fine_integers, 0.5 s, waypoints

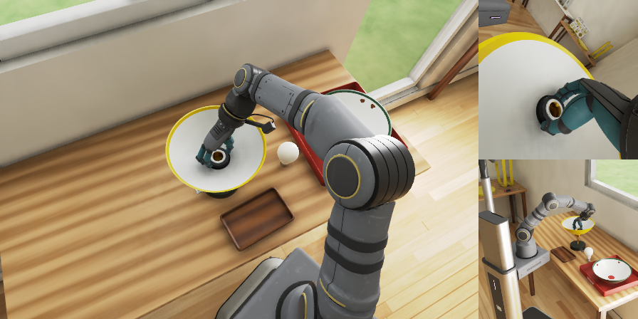R 456 -113 148, 0 0 -100, 19 98 -1, 47, tips 13 9 104, 20 69 105, 5 69 105. Base. Camera 180 107 797, 32 -34 -88, -71 -70 1
45648,-11271,14773,-2942,-31247,75,4689,1298,940,10445,2017,6854,10532,526,6925,10503,0,0,0

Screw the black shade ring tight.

45628,-11309,14763,-19926,-24195,10,3122,1546,3842,9755,1924,5501,10333,527,5425,10203,-2,2,1
